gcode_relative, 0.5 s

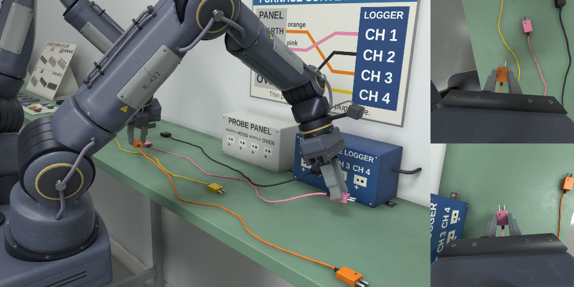R 544 -415 68, 11 -39 -91, -96 -29 1, 24. L 415 161 72, 11 39 -91, 96 -28 0, 24. Base. Camera -158 -859 406, 62 73 -29, 76 -65 0

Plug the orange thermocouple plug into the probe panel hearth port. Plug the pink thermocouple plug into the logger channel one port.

T1 G91 G1 X6.0 Y53.0 Z17.3 A0.3 B-0.3 C19.7 S0.0
T2 G91 G1 X49.0 Y-38.7 Z14.7 A-0.2 B-0.1 C-19.5 S0.0
